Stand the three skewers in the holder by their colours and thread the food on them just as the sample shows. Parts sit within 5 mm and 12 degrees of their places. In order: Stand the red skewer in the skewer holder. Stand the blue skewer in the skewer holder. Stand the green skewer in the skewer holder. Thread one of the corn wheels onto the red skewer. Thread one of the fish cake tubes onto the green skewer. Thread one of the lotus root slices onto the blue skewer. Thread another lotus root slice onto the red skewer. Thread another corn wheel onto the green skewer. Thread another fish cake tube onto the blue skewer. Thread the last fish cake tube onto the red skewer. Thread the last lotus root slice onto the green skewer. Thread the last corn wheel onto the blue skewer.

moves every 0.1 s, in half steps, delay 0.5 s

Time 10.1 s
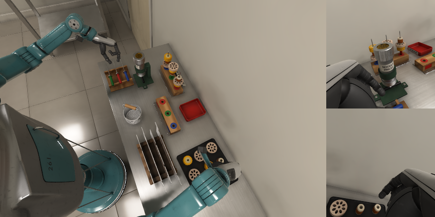C566 R559662262500596527600500501037t515511624i515582625m506544574e487656210 L444672392518587454407500464014t515473624i515433625m506457574e353654373

L497582495500498500500
L497574495
L499552498
L500528500
L500510500
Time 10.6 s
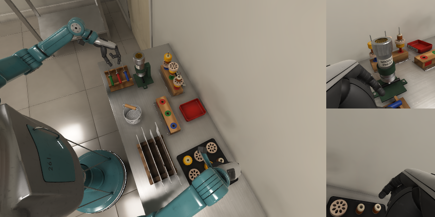C566 R559663263500596527600500501037t515511624i515582625m506544574e487656210 L444678391518587454407500464014t515473624i515433625m506457574e353656372

hold
hold
L500514500
L500528498
L500540498
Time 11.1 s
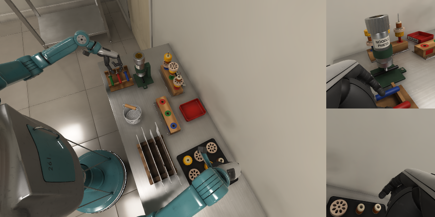C566 R559663263500596527600500501037t515511624i515582625m506544574e487656210 L443692390519587454407500463014t515473624i515433625m506457574e351661367

L500542500
L500538500
L500530500
L500516500
L500506500
hold
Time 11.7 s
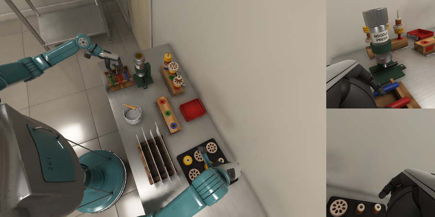C566 R559663263500596527600500501037t515511624i515582625m506544574e487656210 L443697390519587454407500463014t515473624i515433625m506457574e352663366

L500500500
Lt500497500i500503500
Lt500495500i500505500
Lt500495500i500505500
Lt500496500i501506500
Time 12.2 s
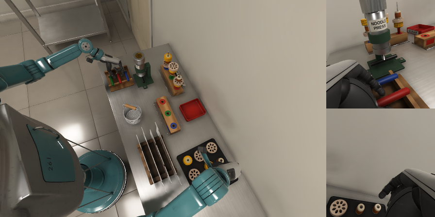C566 R559663263500596527600500501037t515511624i515582625m506544574e487656210 L443704390519587454407500463014t515473624i515433625m506457574e353665364

Lt500496500i501506500
Lt500496500i501506500
Lt500498500i500502500
Lt500497499i500504498
Lt500493498i501508497m500500497
Lt501491497i502510497
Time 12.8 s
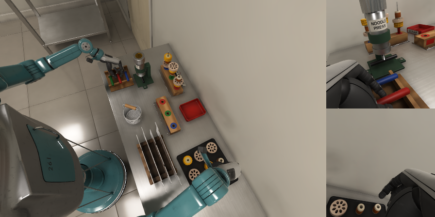C566 R559663263500596527600500501037t515511624i515582625m506544574e487656210 L443703390519587454407500463005t515468624i516440626m506457574e353665364

L500498500t501490497m500500497
L500480500m500500497
L500460498500502500500m500500497
L505446495507508496500m500500497
L513440491512512493500
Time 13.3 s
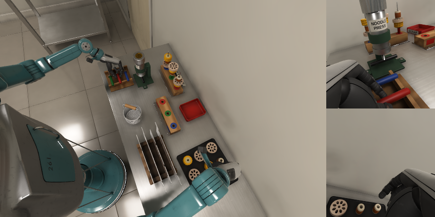C566 R559663263500596527600500501037t515511624i515582625m506544574e487656210 L443703390519587454407500463002t515467624i516442625m506457573e353665364

L518434488519518490500m500500497
L520432485524522488500
L521432483526522486500
L521432481526522486500m500500497
L521432483524524486500
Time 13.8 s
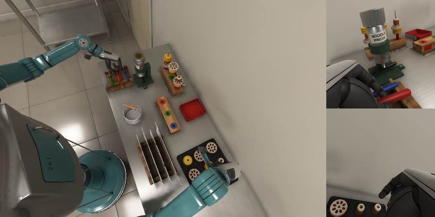C566 R559663263500596527600500501037t515511624i515582625m506544574e487656210 L444695390519588456406503466002t515466624i517442626m506456568e352663366

L521432483524524486500
L523434481526524486500m500499499
L526438478527522484500
L531446475524522486500
L536454472524524486500
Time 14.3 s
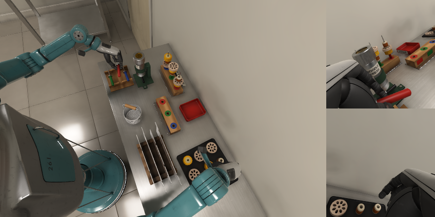C566 R559663263500596527600500501037t515511624i515582625m506544574e487656210 L450677386522594473403519487002t515466624i517442626m506456564e353659370

L540460471526524486500
L543466468526522486500
L548472465524522486500
L553478462525524484500
L556484461527524484500
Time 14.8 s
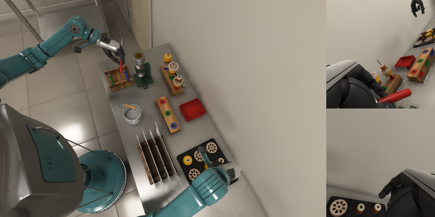C566 R559663263500596527600500501037t515511624i515582625m506544574e487656210 L457661381530595489406532514002t515466624i517442626m507455563e358655373

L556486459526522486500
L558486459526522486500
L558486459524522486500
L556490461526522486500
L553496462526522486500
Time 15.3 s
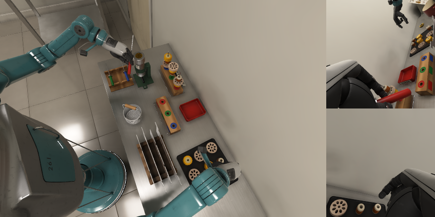C566 R559663263500596527600500501037t515511624i515582625m506544574e487656210 L470653372542590504417537541002t515466624i517442626m507455563e369655373

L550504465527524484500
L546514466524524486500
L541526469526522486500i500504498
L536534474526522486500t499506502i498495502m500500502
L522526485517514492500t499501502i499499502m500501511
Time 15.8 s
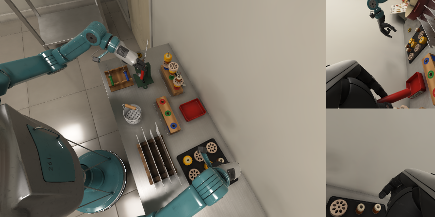C566 R559663263500596527600500501037t515511624i515582625m506544574e487656210 L485650362555582515432534565002t515466624i517442626m507455563e382654371

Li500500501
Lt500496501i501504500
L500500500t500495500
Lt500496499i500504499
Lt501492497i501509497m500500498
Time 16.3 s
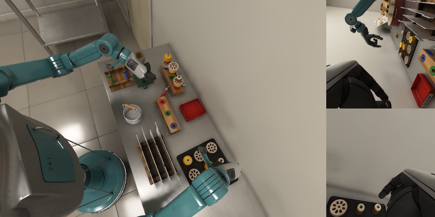C566 R559663263500596527600500501037t515511624i515582625m506544574e487656210 L497655354568570520451524584000t515462623i516446625m507456564e390655367

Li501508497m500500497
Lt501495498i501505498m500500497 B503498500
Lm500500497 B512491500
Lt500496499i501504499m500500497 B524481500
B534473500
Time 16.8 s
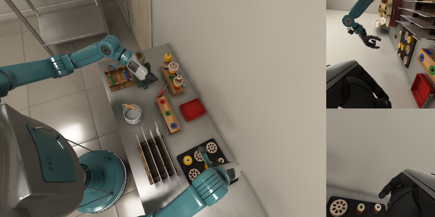C566 R559663263500596527600500501037t515511624i515582625m506544574e487656210 L497656354569570520452523585000t515460625i517449626m506456573e390656366

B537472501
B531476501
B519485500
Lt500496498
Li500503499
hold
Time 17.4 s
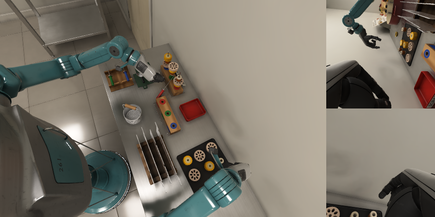C566 R570663261500596527600500501037t515511624i515582625m506544574e499656209 L508656353569570520452523585000t515460624i517448626m507456569e402656365

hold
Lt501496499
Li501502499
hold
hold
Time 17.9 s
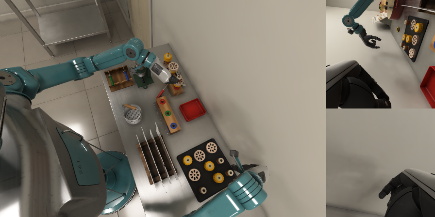C566 R582663260500596527600500501037t515511624i515582625m506544574e510656208 L520656351569570520452523585000t515460624i517449625m507456568e413656364

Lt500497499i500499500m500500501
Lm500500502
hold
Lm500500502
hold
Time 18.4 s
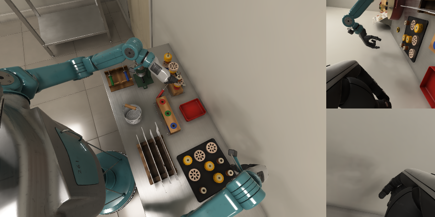C566 R581663260500596527600500501037t515511624i515582625m506544574e510656208 L520656352569570520452523584000t515461624i517451625m507456568e413656364

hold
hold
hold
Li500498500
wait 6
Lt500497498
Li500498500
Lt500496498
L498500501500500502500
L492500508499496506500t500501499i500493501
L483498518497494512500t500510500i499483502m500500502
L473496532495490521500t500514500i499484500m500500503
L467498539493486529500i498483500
